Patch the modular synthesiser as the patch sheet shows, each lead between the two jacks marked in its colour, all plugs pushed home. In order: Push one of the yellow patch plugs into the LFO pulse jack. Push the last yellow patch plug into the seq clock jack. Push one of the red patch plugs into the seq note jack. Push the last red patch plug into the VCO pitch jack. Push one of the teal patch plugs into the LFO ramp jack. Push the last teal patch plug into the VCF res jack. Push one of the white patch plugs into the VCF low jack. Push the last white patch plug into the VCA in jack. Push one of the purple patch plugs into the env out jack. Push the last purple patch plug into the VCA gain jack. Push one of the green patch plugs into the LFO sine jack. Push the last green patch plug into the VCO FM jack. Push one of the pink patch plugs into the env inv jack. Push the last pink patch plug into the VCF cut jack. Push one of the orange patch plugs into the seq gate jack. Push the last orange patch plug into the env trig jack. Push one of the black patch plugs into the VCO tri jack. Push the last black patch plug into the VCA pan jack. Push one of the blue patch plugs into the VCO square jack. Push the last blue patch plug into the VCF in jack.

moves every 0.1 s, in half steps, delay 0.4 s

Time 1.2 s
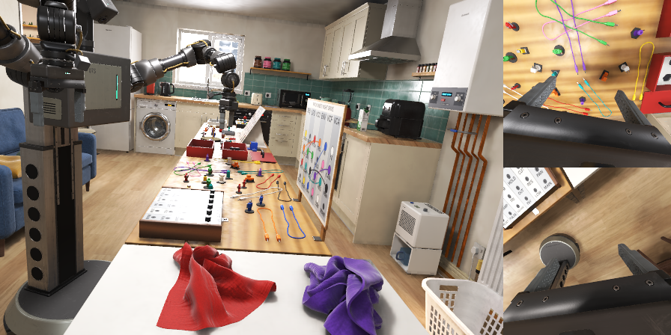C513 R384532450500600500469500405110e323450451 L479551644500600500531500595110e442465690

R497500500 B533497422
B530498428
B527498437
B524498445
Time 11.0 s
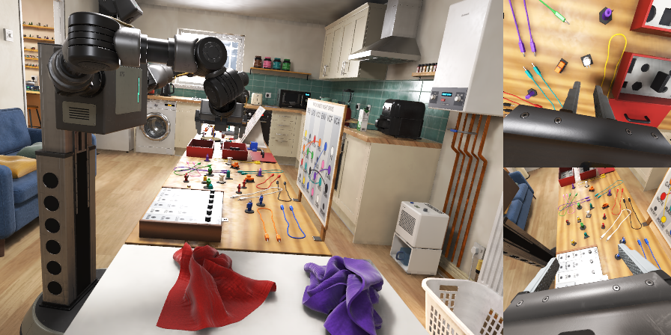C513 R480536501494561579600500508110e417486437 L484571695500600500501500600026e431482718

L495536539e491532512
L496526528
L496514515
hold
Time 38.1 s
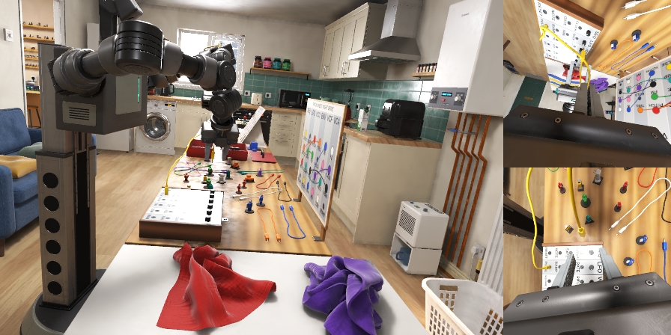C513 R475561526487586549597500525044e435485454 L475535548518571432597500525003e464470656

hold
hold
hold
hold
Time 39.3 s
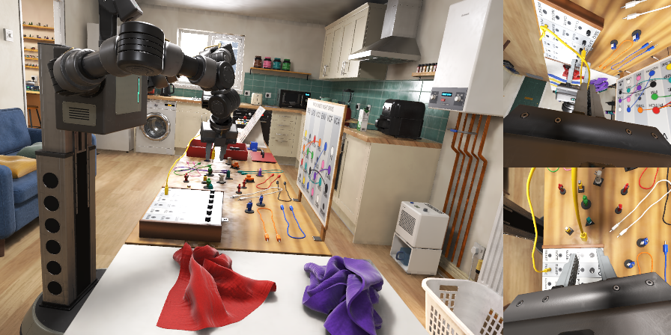C513 R474561530488587548597500525034e436486455 L475535548518571432597500525003e464470656

hold
hold
R500500500500500500470
hold
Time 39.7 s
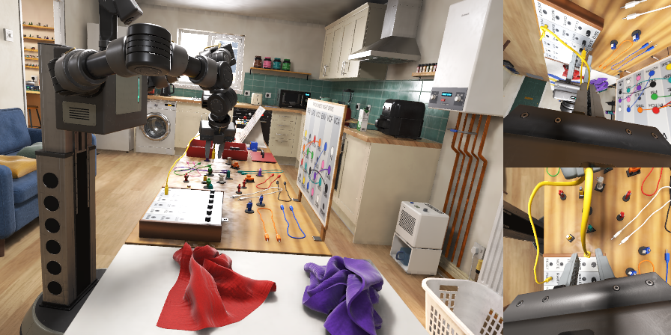C513 R472561537488588546597500525030e439485459 L475535548518571432597500525003e464470656

hold
hold
hold
hold
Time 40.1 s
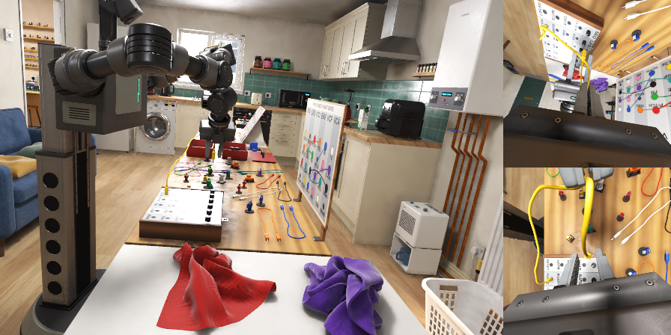C513 R472561537488588546597500525027e439485459 L475535548518571432597500525003e464470656

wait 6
L500500500500500500523
hold
hold
hold
hold
hold
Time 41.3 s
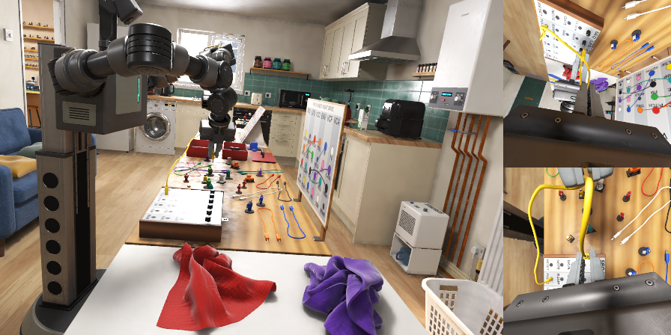C513 R472561537488588546597500525011e439485459 L475535548518571432597500525003e464470656

R497500500
R492500489503494500500 L497490510
R482500473507484502500 L494478522
R477510463511478504500 L491472542503502500500
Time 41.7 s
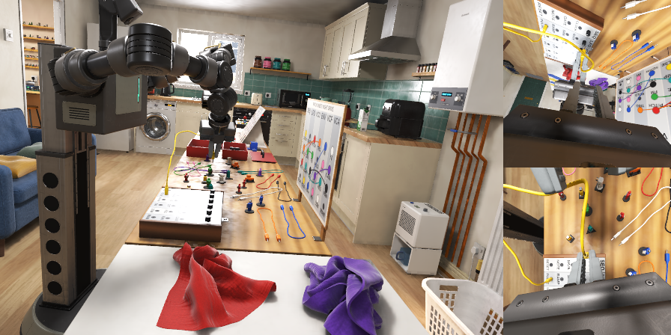C513 R472561537488588546597500525009e439485459 L475535548518571432597500525026e464470656

R473528461511476504500 L492476559507506502500
R480540470508482504500 L505506576515514504500e482488556
R488542481504488502500 L519550588524522505500
R498528494 L529582594531526504500
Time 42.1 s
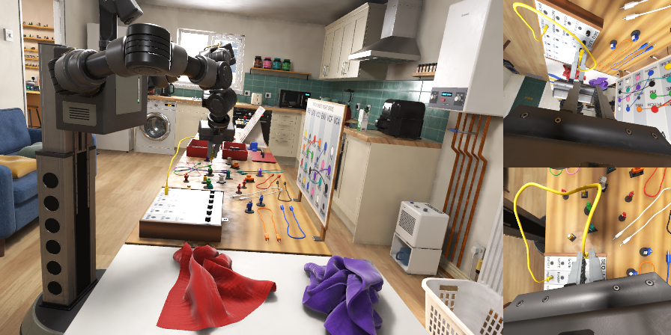C513 R470561534485587547595500531009e437486456 L474532551518571432597500525026e462468660

R499516498 L530594595534528505500
L530592595534530502500e505516506
L530592595533530500500e506512498
L534592597534530499500e507510490
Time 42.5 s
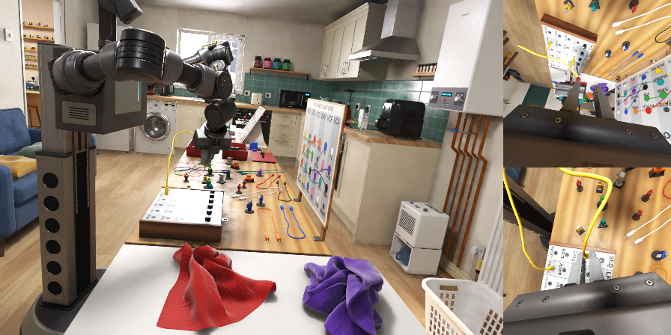C513 R467568528478584549591500541009e436491454 L476536566510578439599499515026e461469670

L534592597533528497500e509512483
L541590594534528495500
L553586590532528493500
L574576577530528493500e522532456
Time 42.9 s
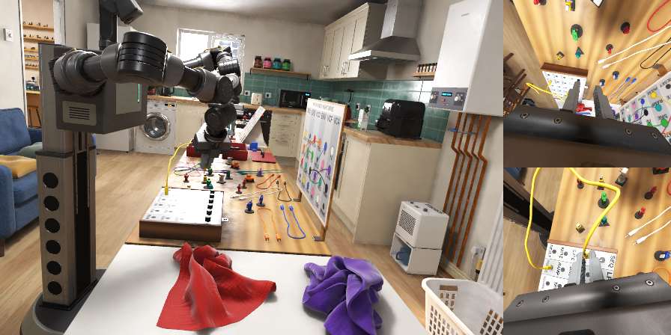C513 R467569528478584549591500542009e436491454 L481554584498590456600500495026e462472670

L592566565528524491500e526544448
L606556550524522492500e528558438
L610548539521518491500e526562432
L602538528517516492500e521556429
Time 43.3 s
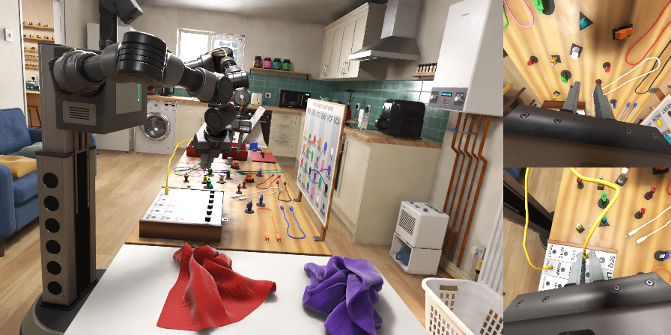C513 R467569528478584549591500541009e436491454 L490571602494597477597500476026e465476665

L587530522514512492500e516554432
L568522516511510494500
L550518512508506494500
L530510507
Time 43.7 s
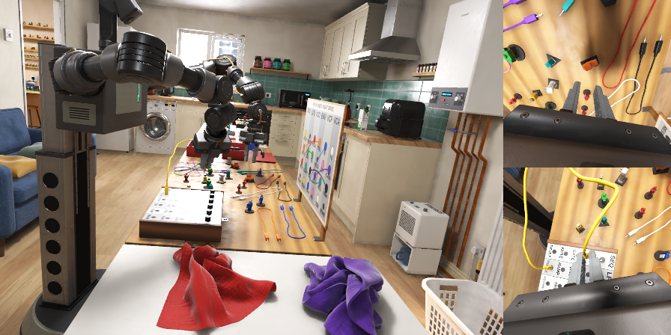C513 R467569528478584549591500541009e436491454 L510582612496600493593501462026e470487652

hold
hold
hold
R500516500
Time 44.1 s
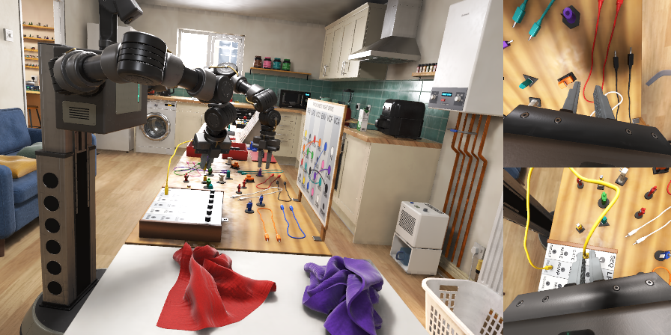C513 R467569528478584549591500541009e436491454 L522586615499600500590500457026e471494643

R500534497
R500552497501500502500
R500558497e508528504
R500552497
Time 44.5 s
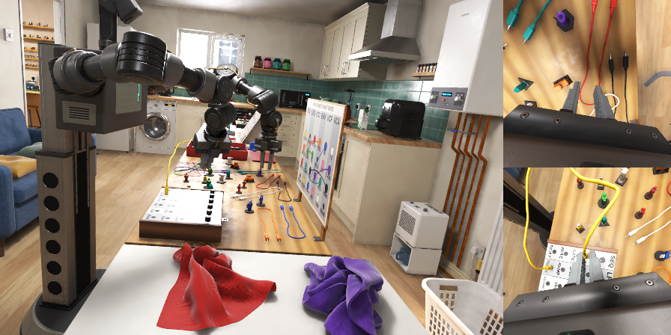C513 R467569528478584549591500541009e436491454 L523586615500600500590500457026e471494643

R499538498
R499520498
R500510500
hold
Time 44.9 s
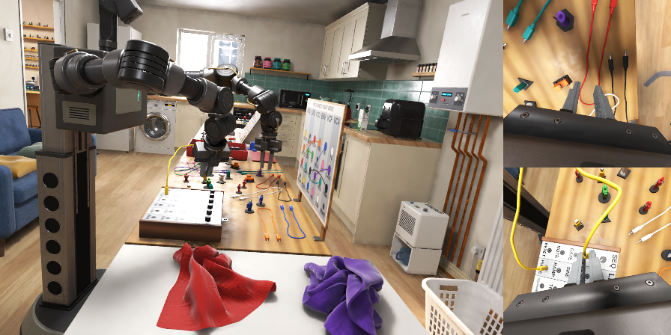C513 R467579528477584549591501542009e438497455 L523586615500600500590500457026e471494643

hold
hold
L500500500
hold
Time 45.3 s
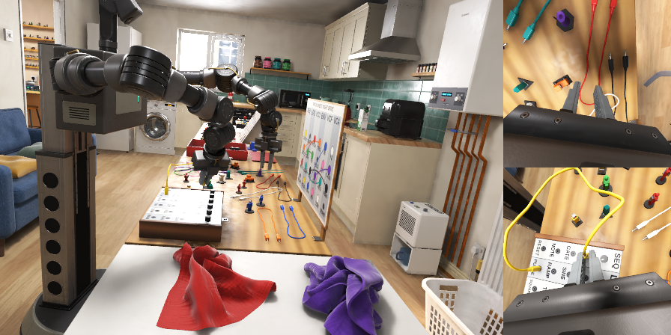C513 R467583528477584549591500542009e438499455 L523586615500600500590500457026e471494643

hold
R499502498
R499506498
R500510500
